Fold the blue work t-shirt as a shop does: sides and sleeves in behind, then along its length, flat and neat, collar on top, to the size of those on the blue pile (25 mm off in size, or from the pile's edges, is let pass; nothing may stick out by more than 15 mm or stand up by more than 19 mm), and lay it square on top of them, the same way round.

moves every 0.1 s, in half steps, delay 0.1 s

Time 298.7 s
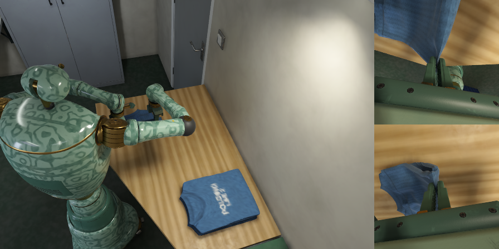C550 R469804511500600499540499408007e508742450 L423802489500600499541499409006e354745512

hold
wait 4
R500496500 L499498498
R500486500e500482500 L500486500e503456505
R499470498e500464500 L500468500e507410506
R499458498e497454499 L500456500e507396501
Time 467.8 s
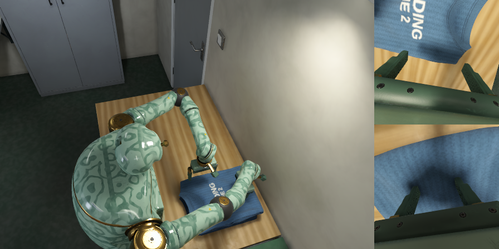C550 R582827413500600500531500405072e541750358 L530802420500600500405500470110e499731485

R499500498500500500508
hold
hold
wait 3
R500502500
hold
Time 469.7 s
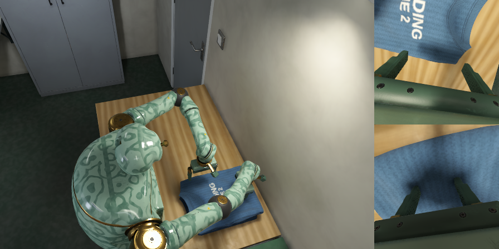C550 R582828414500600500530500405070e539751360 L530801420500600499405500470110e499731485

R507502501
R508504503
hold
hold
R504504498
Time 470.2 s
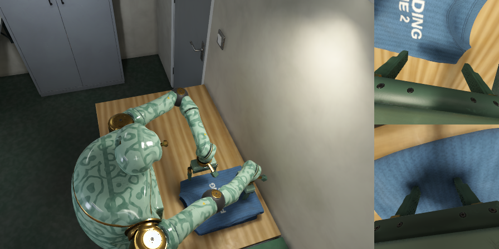C550 R583828414499600500530500405070e534751366 L529801420500600500405500470110e499731485

hold
hold
R503504501501500497500
hold
hold
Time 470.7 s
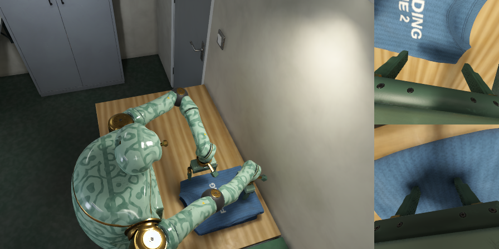C550 R583828414500600500530500405070e534752366 L529801420500600499405500470110e499731485

hold
hold
R504502500504500494500
R502500499506500488500
R503502496507500486500
R504502498507500486500
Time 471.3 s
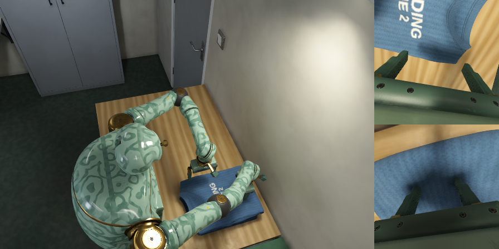C550 R584828414505600501530500405070e541750358 L530801420500600499405500470110e499731485

R504500500505500487500
R506500499505500487500
R507502501506500488500
R507502501505498491500
R507500501503498492500
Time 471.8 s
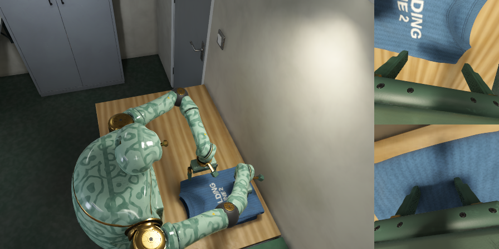C550 R584828414516599505530500404070e546748351 L530801420500600499405500470110e499731485

R510502502504500494500
R510502502503500496500
R509502500
hold
hold
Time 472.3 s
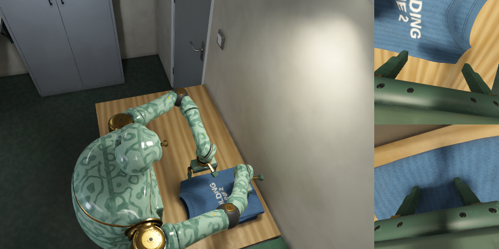C550 R586828415520598507530501405070e546748350 L530801420500600500405500470110e499731485

hold
L497500493500492500500
L492500484500484500500
L490502478500480500500
L489502476501478502500
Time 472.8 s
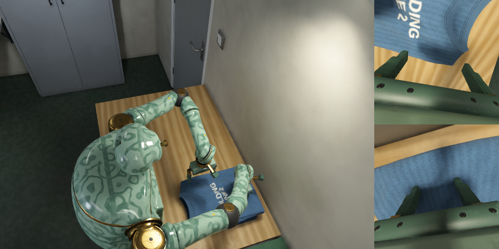C550 R586828415520598507530501405070e546748350 L528802418500600500407500463110e500730484

L488504475501476502500
L485504474500474500500
L485506474500470500500
L487508473500470500500
L486510471500468500500
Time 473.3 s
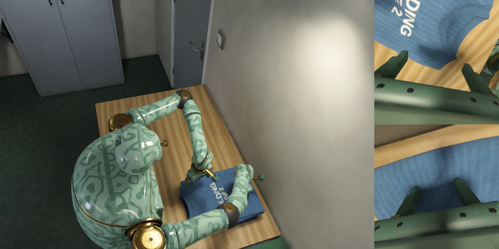C550 R586828415520598507530501405070e546748350 L525803411500600500420500441110e504729479

L485512472500466500500
L485514474500466500500
L487516473500466500500
L488516475500464500500
L489518476498464501500
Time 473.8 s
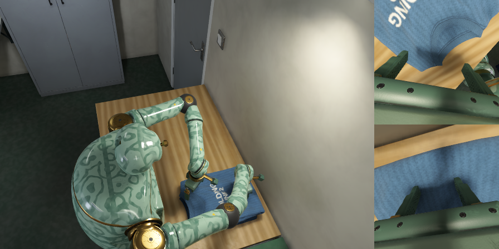C550 R586828415520598507530501405070e546748350 L521807404500600500443500418110e509729473

L490522478498464501500
L490524478500464500500
L492524479500464500500
L493524481500464500500
L495526485500464500500
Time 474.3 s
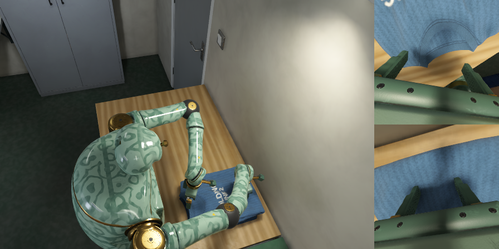C550 R586828415520598507530501405070e546748350 L518813398500600500474500403110e512732467

L494528487501466502500e504526485
L497528488500468500500e503526488
L497528488500470500500
L498528490500472500500
L498526492500472500500
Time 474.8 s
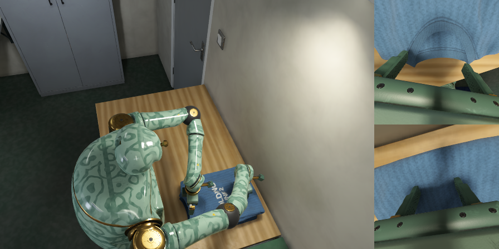C550 R586828415520598507530501405070e546748350 L517821395500600500505500400110e513738462

L499526494500474500500
L499524494500476500500
L500522496500480500500
L501518497500484500500
L500510500500490500500
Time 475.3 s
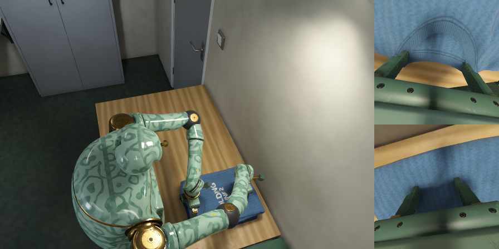C550 R586828415520598507530501405070e546748350 L517828393499600500527500404110e514742459

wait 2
L499500498
hold
L501502497499500498500
L500504496
L498506496
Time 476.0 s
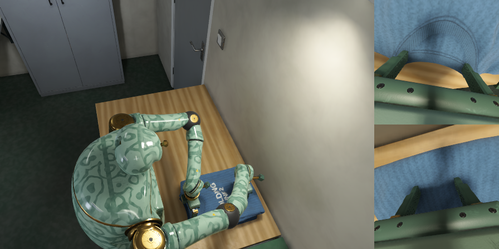C550 R586828415520598507530501405070e546748350 L517829393500600500530500405110e514743459

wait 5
L500502500
hold
hold
hold
hold
L499502498
L502502499
L504502500
L505502502
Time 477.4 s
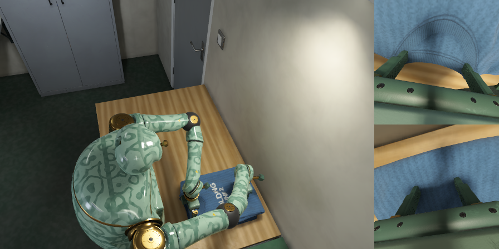C550 R586828415520598507530501405070e546748350 L517830392500600500530500405110e514744459

L508502503
L510502502
L508502503
L508502503
L511502504
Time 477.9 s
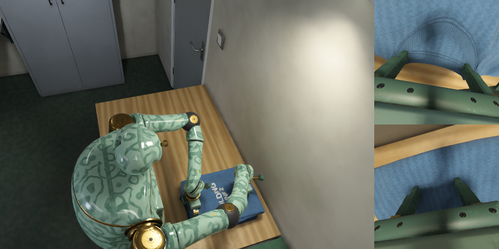C550 R586828415520598507530501405070e546748350 L518830393500600500530500405110e513744459

L511502504
L511502504
hold
hold
hold
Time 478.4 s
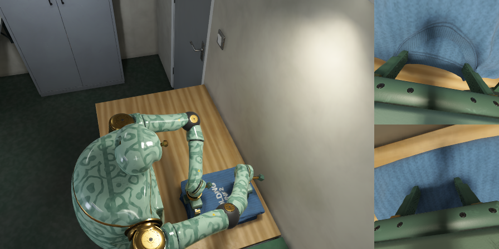C550 R586828415520598507530501405070e546748350 L520830393500600500530500405110e513744459

hold
L505502502
R504502500 L505500502501500497500
L505498502
R504502500 L503496501
R504502500 L501488502
L500482500
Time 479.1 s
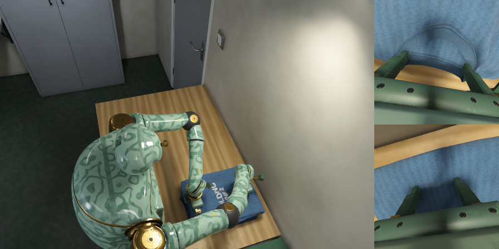C550 R587828415520598507530501405070e546748351 L520829393501600500530500405110e514744459

L502480499
L503478501
R503498501 L505474502
R503492501 L505470502
R502486499 L506468504
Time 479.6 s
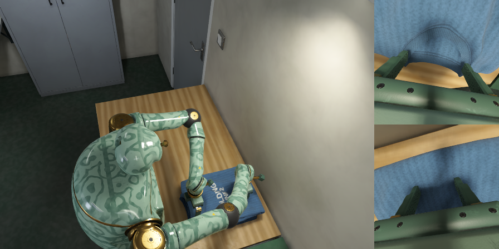C550 R587828415520598507530501405070e546748351 L521824394501600500530500405110e514739460

R500480500500500500509 L505466502
R500474500499500498500 L505464502
R500470500501500497513 L504462503
R500466500 L505464502
R500462500499500498512 L505466502
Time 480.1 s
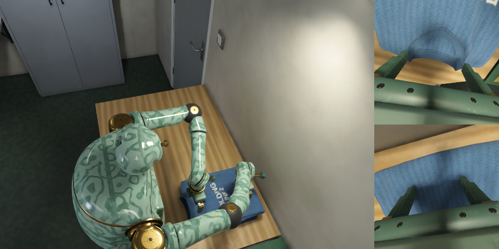C550 R587822415521597507530500405090e548744349 L522814395501600500530500405110e514732462

R500460500499500498500 L504466503
R497460499501500497508e509468491 L504468503
R500464500 L503474501
R500472500 L503480501
R499484498 L503488501
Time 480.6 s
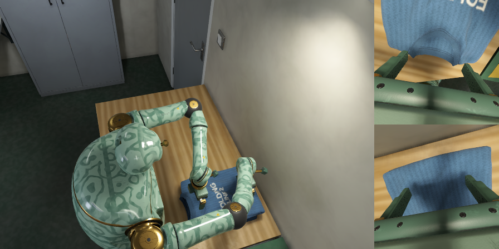C550 R587812415523597508530500405110e550737346 L524806395501600500530500405110e514725463

hold
hold
R498500501
hold
hold
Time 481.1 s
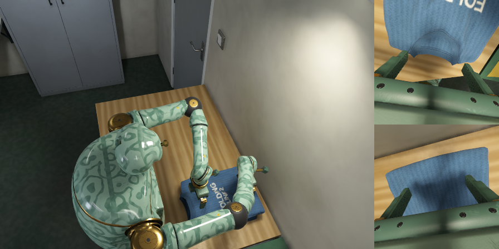C550 R587810415523597507530500405110e550736346 L524804395501600500530500405110e514724463

R506498495499500498500 L513498514
R513498490499500498496 L526496527501500497496
R517498485501500497500 L535494537502500495500
R517498485501500497497 L541496540502500495497
R519498484 L546496540502500495500
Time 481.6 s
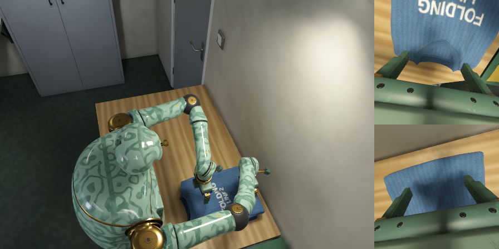C550 R590810413525597507530500405103e551736344 L530803401503600501530500405103e512724466

R521500483501500497497 L547496544503500492497
R523500483 L551496547503500492500
R523500483501500497496 L554498548503500492496
R523502483501500497500 L556500549503500492500e488514521
R521502483501500497496 L558502548503500492496
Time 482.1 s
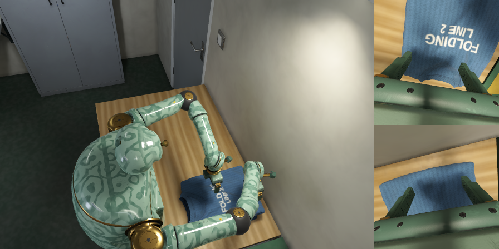C550 R596810408526596508530500405096e552736341 L544803414509600503530500405096e509724473

R522502485501500497500 L559504545503500492500
R522504485500500496496 L560504542502500490496
R520506486500500496500 L560508542502500490500
R520504486501500497496 L560510542504500489496
R519506489501500497500 L558510539504500489500
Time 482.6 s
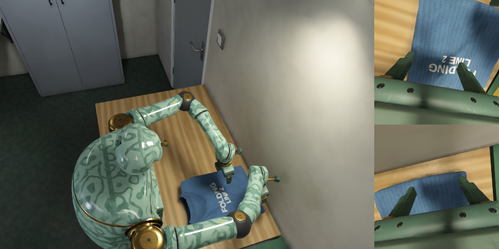C550 R602812404529595509530499405084e552738339 L561805426517598505530500405084e507728476

R519506489503500496496 L558512534503500492497
R516506492502500495500 L558516530503500492500
R514508493500500496497 L557516526502500490496
R514510496501500497500 L553518524504500489500
R512508497501500497496 L552518522504500489497
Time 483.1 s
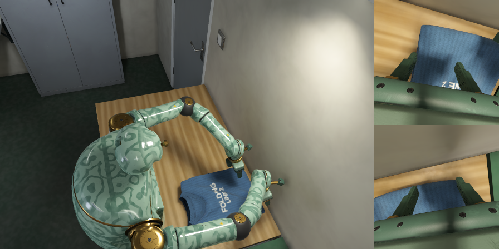C550 R607814402532594510530500405077e552740338 L577808435524597508530500405077e508734473

R510508498501500497500 L551520518502500490500
R510510498501500497500 L547522515502500490497
R508510498501500497500 L544522513503500492500
R506508499501500497495 L542520509503500492497
R504508500501500497500 L538518506501500493500
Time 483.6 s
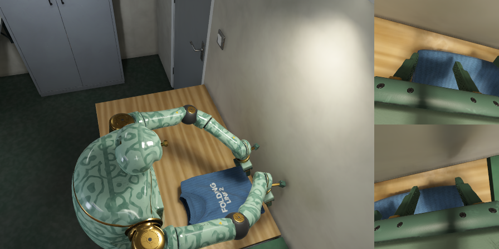C550 R610817401534593510530500405068e552742339 L590814439531595510530500405068e511741466

R504508500501500497500 L533518504501500493500
R505508502501500497500 L530516503501500493500
R504508503 L525518501502500495500
R501516502 L515522499
R499524498 L505526497501500497500
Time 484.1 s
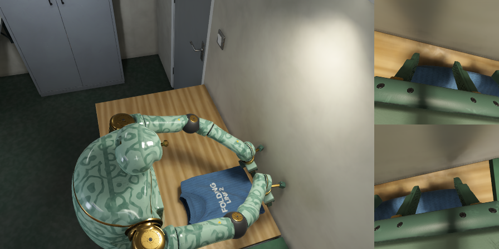C550 R611819402536593511530500405068e551744341 L599820441535593511530500405068e513746458

R497530499 L501528497
R500530500 L498530496
R500528500 L497528499
R499520498499500498500 L500522500
R497514499 L499514498
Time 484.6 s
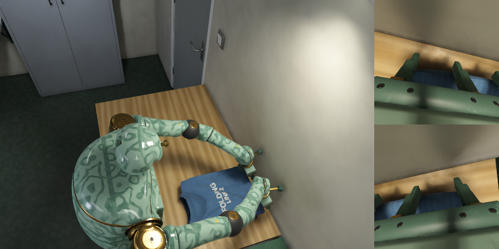C550 R611827402536593511530500405068e548750344 L599828441535593511530500405068e513751453

R498506501 L499506498
hold
R500500500
hold
hold
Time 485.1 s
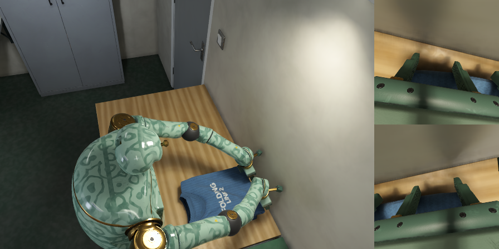C550 R611829402536593511530499405068e547751345 L599829441536593511530500405068e513752451

R497498499 L498498501
R495498498 L496498500
R492498497501500502500 L493496499
R488498497e508488485 L489496496
R487498495 L488498497
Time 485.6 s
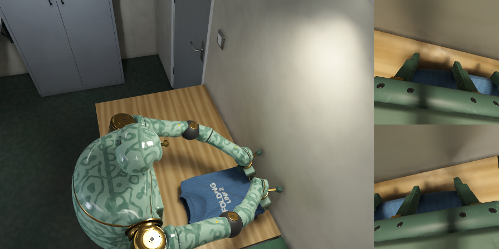C550 R610829402535593511530500405068e548751344 L598829440536593511530500405068e513752453

R488498494500500500497 L488498497e499490516
R488498497 L488498497
R489498496 L489498496500500500497
R489498496 L489498496
R490498498 L490498498
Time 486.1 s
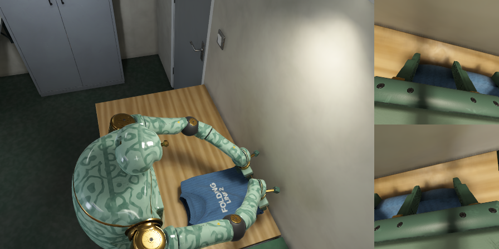C550 R607829400536593511530500405065e550748340 L595829439536593511530500405065e512750457

R492500497 L492500497
R492500497 L494500496
L494500496
R495500498 L495498498
hold
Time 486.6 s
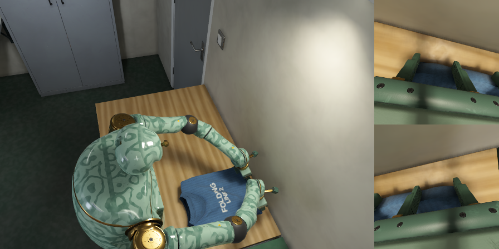C550 R606829400536593511530500405065e551748338 L593829439536593511530500405065e512750459

hold
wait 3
R503498501 L503498501
R506498504 L507498501
R511496504 L510498502
R511494504 L511494504
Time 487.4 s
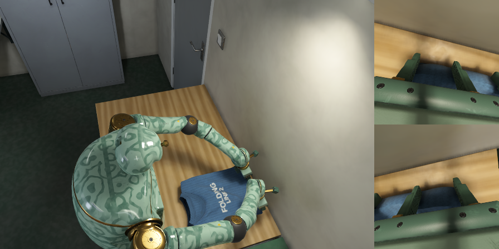C550 R606829400535593511530500405065e550748339 L594829439536593511530500405065e512750458

R512488503502502499500 L511488504
R513482505 L511484504
R511474504 L511474504
R505466502 L508464503
R502458499 L503458501
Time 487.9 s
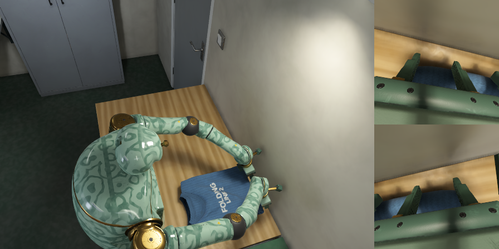C550 R610824401536593512529501404065e550747341 L598824440536593511530500405065e513749457

R497456499 L497458499
R497472499 L495472498
R497490499
hold
hold
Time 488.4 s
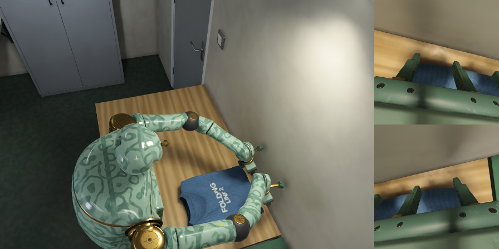C550 R609817401536593512529501404065e552742338 L597817440536593511530500405065e513744460

R492490497499498503504 L492490497499500503504
R485480496498498505509 L487480495496500506509
R480474494497500508500 L481472493497500508500
R477472493496500511505 L476470491498500510505
R473470490496500511500e506472488 L472470491496500511500e497472517
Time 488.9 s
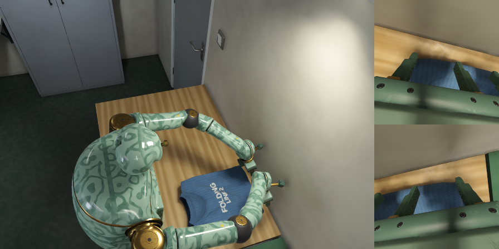C550 R606813400532594510530500405079e553740336 L594813439532594510530500405079e513742462

R468468489496500511506 L467470491494500512506
R463468487495500513500 L464468488495500513500
R458470487495500513506 L458470487496500515506
R456474486495500513500 L456472486496500515500
R453474485494500516506 L453474485495500513506
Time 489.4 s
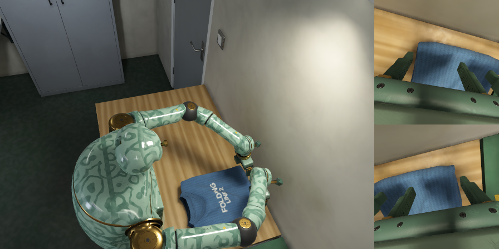C550 R597805397521597507530500405091e555733331 L585805436521598506530500405091e511735467

R449476482494500516500 L449476482495500513500
R448478483495500513505 L448478483496500515506
R448484483495500513500 L448482483496500515500
R449486482495500513505 L448486483495500513504
R450488484495500513500 L450488484494500512500
